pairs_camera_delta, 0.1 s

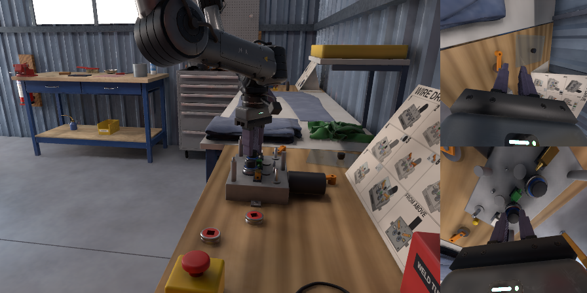R 90 9 851, 0 95 31, -77 20 -61, 25. L 178 -129 1044, 61 78 15, 67 -40 -62, 24. Base. Camera 359, 0 -95 -31

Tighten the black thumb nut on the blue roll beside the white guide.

R: position x=+1 y=+0 z=+1 rotation rx=+0.3 ry=+25.3 rz=+8.1 grip=-24 | L: position x=+1 y=+0 z=+0 rotation rx=+0.0 ry=+0.0 rz=-0.1 | base forward=+0 left=+0 turn_left=+0.0
